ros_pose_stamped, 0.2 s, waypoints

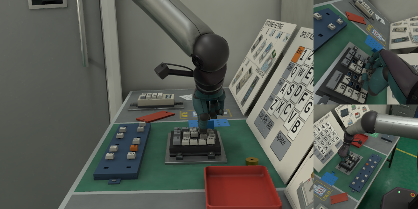R 618 -88 37, 0 2 -100, 29 96 2, 5, tips 18 33 106, 18 60 108, 7 45 63, -10 42 56, -22 42 51. Base. Camera 315 -970 341, 21 95 -24, 97 -23 -5
pose: {position: {x: 0.6177, y: -0.0881, z: 0.0371}, orientation: {x: 0.147, y: 0.989, z: 0.010, w: 0.000}}
gripper: {position: 0.0049}
thumb: {thumb_x: 0.0176, thumb_y: 0.0327, thumb_z: 0.1065}
index: {index_x: 0.0183, index_y: 0.0599, index_z: 0.1081}
middle: {middle_x: 0.0067, middle_y: 0.0453, middle_z: 0.0627}
ring: {ring_x: -0.0105, ring_y: 0.0425, ring_z: 0.0558}
little: {little_x: -0.0221, little_y: 0.0420, little_z: 0.0510}
base: {forward: 0.0000, left: 0.0000, turn_left: 0.000}

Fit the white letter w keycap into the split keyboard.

pose: {position: {x: 0.6177, y: -0.0881, z: 0.0331}, orientation: {x: 0.147, y: 0.989, z: 0.010, w: 0.000}}
gripper: {position: 0.0000}
thumb: {thumb_x: 0.0177, thumb_y: 0.0368, thumb_z: 0.1041}
index: {index_x: 0.0192, index_y: 0.0546, index_z: 0.1054}
middle: {middle_x: 0.0068, middle_y: 0.0454, middle_z: 0.0627}
ring: {ring_x: -0.0098, ring_y: 0.0420, ring_z: 0.0563}
little: {little_x: -0.0217, little_y: 0.0419, little_z: 0.0509}
base: {forward: 0.0005, left: 0.0005, turn_left: 0.000}
